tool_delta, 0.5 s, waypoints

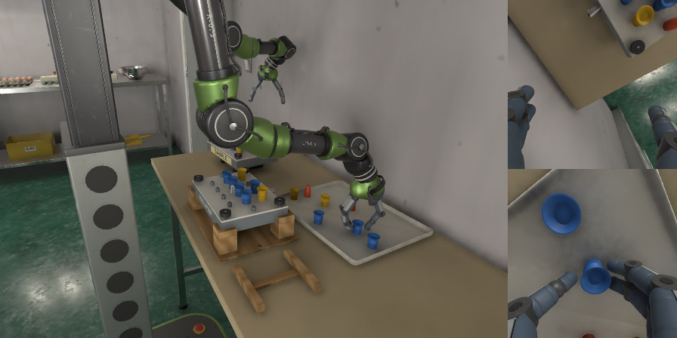R 297 503 808, -7 100 0, -100 -7 1, 33, tips 0 -26 145, 12 25 146, -12 24 146. L 62 295 1527, -1 100 0, -98 -1 18, 126, tips 0 75 145, 12 -74 147, -12 -74 147. Base. Camera 535, 0 38 92, 100 -1 0

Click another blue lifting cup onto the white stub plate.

R500499500500500500486t500507500i500492500m500493500 L500500500 B500500500
